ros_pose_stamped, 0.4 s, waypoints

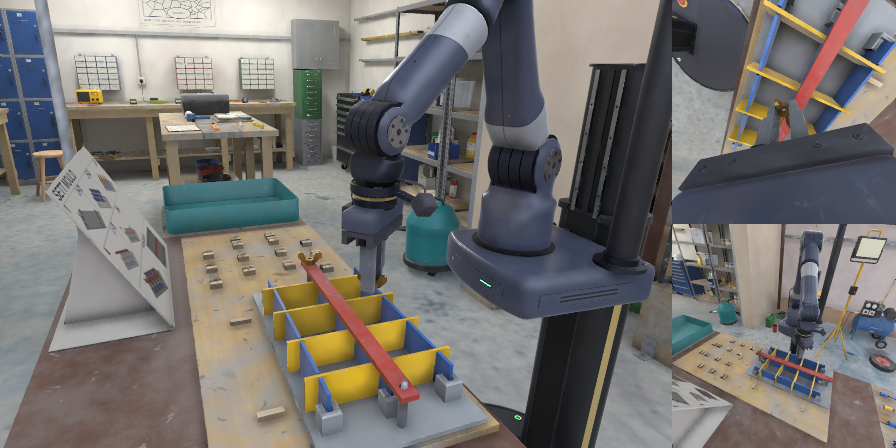R 441 178 137, 0 -1 -100, 70 71 -1, 17. Base. Camera 664 752 434, -26 -91 -32, -96 28 1
pose: {position: {x: 0.4414, y: 0.1776, z: 0.1368}, orientation: {x: 0.380, y: 0.925, z: -0.004, w: 0.000}}
gripper: {position: 0.0165}
base: {forward: 0.0000, left: 0.0000, turn_left: 0.000}

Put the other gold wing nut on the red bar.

pose: {position: {x: 0.4529, y: 0.2850, z: 0.1367}, orientation: {x: 0.169, y: 0.986, z: -0.001, w: 0.000}}
gripper: {position: 0.0000}
base: {forward: -0.0001, left: 0.0001, turn_left: 0.000}
